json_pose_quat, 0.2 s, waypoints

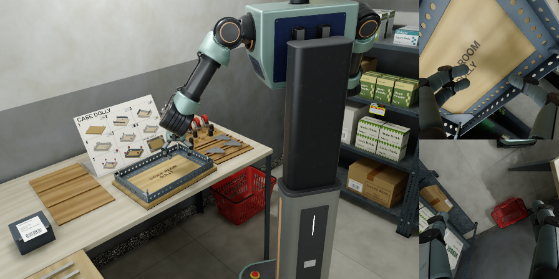R 514 -299 222, 0 0 -100, 0 100 0, 126, tips 0 -75 146, 12 74 147, -12 74 147. L 327 424 94, 0 0 -100, -30 -95 0, 58, tips 0 38 136, 12 -37 137, -12 -37 137. Base. Camera -1078 505 895, 88 -14 -46, -19 -98 -6
{"right": {"position": [0.514, -0.299, 0.222], "rotation": [0.000, 0.000, -1.000, 0.001], "gripper": 0.126, "thumb": [0.000, -0.075, 0.146], "index": [0.012, 0.074, 0.147], "middle": [-0.012, 0.074, 0.147]}, "left": {"position": [0.327, 0.424, 0.094], "rotation": [0.002, 0.988, -0.152, 0.000], "gripper": 0.058, "thumb": [0.000, 0.038, 0.136], "index": [0.012, -0.037, 0.137], "middle": [-0.012, -0.037, 0.137]}, "base": [0.000, 0.000, 0.000]}

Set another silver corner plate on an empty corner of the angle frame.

{"right": {"position": [0.515, -0.300, 0.221], "rotation": [0.002, 0.000, -1.000, 0.000]}, "left": {"position": [0.329, 0.423, 0.094], "rotation": [0.002, 0.988, -0.152, -0.002], "middle": [-0.012, -0.037, 0.136]}, "base": [0.033, -0.002, -0.101]}
